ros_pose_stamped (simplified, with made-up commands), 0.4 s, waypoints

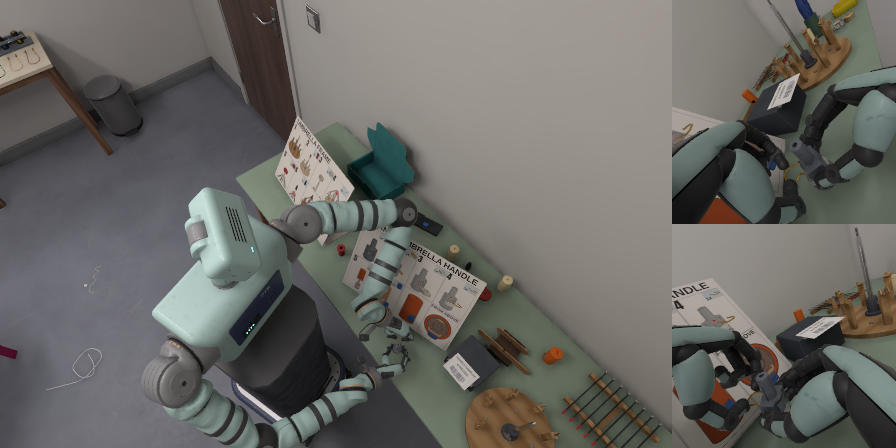R 400 195 83, -27 89 -36, 96 29 -1, 21, tips 12 22 104, 17 54 105, 3 55 105. L 391 223 87, 11 -5 -99, -92 -39 -8, 7, tips 14 -25 90, 16 -51 93, 5 -38 54. Base. Camera 494 -172 1382, -33 42 -84, 83 55 -5
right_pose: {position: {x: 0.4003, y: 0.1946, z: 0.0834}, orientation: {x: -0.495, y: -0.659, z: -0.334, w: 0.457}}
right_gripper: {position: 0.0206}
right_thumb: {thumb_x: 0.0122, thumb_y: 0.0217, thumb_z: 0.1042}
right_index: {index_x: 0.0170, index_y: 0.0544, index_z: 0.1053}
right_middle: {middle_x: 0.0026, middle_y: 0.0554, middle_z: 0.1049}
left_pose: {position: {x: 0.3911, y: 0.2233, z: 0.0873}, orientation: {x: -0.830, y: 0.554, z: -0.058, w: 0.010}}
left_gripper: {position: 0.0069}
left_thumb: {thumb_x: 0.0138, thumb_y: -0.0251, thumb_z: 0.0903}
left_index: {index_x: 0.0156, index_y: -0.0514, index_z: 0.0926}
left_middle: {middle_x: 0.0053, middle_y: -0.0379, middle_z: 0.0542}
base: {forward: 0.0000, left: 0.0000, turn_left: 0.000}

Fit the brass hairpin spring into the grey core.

right_pose: {position: {x: 0.4002, y: 0.1945, z: 0.0835}, orientation: {x: -0.495, y: -0.659, z: -0.334, w: 0.457}}
right_gripper: {position: 0.0060}
right_thumb: {thumb_x: 0.0137, thumb_y: 0.0398, thumb_z: 0.0984}
right_index: {index_x: 0.0171, index_y: 0.0409, index_z: 0.1001}
right_middle: {middle_x: 0.0035, middle_y: 0.0504, middle_z: 0.1031}
left_pose: {position: {x: 0.3919, y: 0.2215, z: 0.0877}, orientation: {x: -0.830, y: 0.554, z: -0.058, w: 0.010}}
left_gripper: {position: 0.0000}
left_thumb: {thumb_x: 0.0140, thumb_y: -0.0286, thumb_z: 0.0886}
left_index: {index_x: 0.0161, index_y: -0.0471, index_z: 0.0907}
left_middle: {middle_x: 0.0053, middle_y: -0.0374, middle_z: 0.0548}
